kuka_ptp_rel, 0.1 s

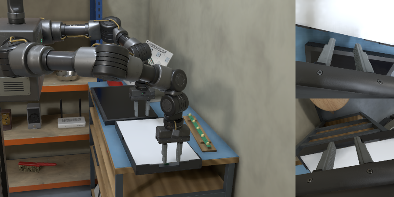R joints 101 40 -124 73 -66 15 30, 593 -429 881, 0 0 -100, -100 -6 0, 40. L joints 96 -4 -113 70 -70 14 -102, 566 16 881, 0 0 -100, -100 -6 0, 40. Torso joints 721. Camera 263 -1584 1519, 19 93 -33, 98 -19 3

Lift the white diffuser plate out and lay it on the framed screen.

R: PTP_REL {A1 -0.25, A2 -0.05, A3 0.00, A4 -0.17, A5 0.18, A6 -0.06, A7 -0.06}
L: PTP_REL {A1 -0.33, A2 -0.15, A3 -0.18, A4 -0.31, A5 0.20, A6 -0.14, A7 -0.10}
